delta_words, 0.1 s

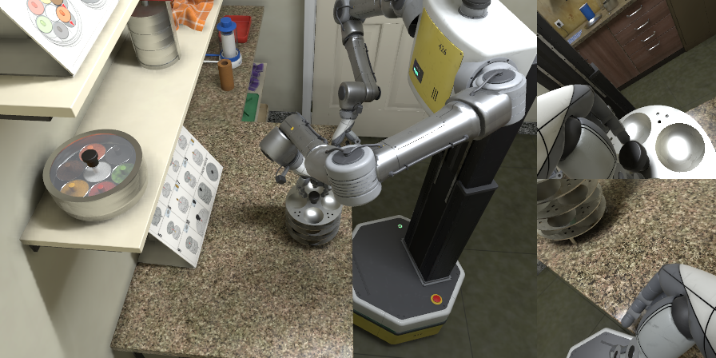R 259 1232 1112, 53 72 -45, -85 47 -25, 13, tips 15 30 134, 16 72 136, 7 47 80, -11 44 71. L 94 1109 859, 0 100 0, -100 0 -4, 24, tips 14 -23 134, 16 -79 136, 7 -47 78, -11 -45 69. Base. Camera 2141, -3 77 64, 100 4 0

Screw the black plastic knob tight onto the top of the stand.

R right 0 close 1t500500500i500500500m500500500r500500500 L right 1 near 1 ccw 17 open 1t500501500i500500500m500500502r500501502 B500500500
